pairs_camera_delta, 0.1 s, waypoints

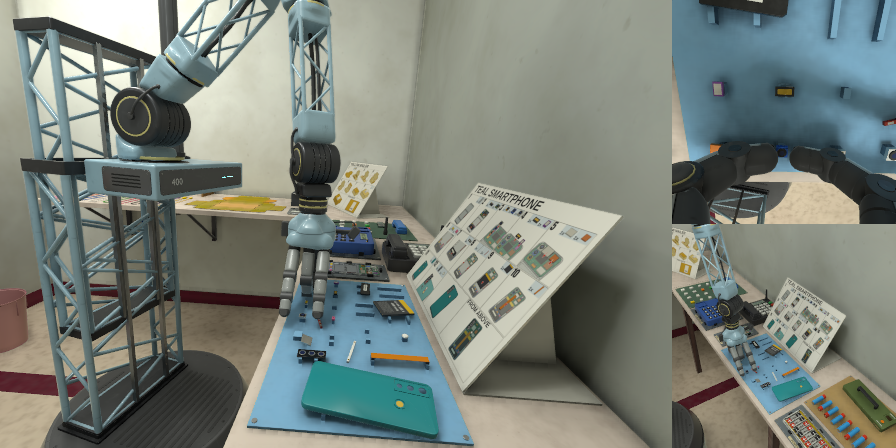R -60 148 693, -6 98 19, -4 19 -98, 10, tips 0 -18 158, 30 124 157, 0 15 160, -30 124 157. Camera 314, 6 -97 -22

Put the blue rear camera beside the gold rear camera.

position x=+0 y=+0 z=+0 rotation rx=-0.4 ry=-0.4 rz=+0.0 grip=-10 thumb thumb_x=+0 thumb_y=+5 thumb_z=+0 index index_x=+0 index_y=-1 index_z=+1 middle middle_x=+0 middle_y=-5 middle_z=+0 ring ring_x=+0 ring_y=-1 ring_z=+1
